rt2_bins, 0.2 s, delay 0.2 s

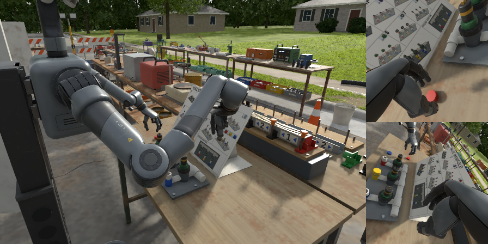R 524 -299 277, 0 0 -100, 42 91 0, 37, tips 16 20 123, 26 74 124, 6 74 125, -13 40 66. L 505 282 79, 0 0 -100, -76 65 0, 47, tips 17 -15 124, 26 -78 125, 6 -78 125, -13 -40 67. Base. Camera -14 -903 665, 49 78 -39, 85 -53 0

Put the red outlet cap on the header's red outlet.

0 128 128 128 128 128 128 155 128 128 128 128 128 128 128 128 128 128 128 128 132 130 126 128 129 130 131 128 128 128 128 128 128 128 128 128 128 128 128 128 128 128
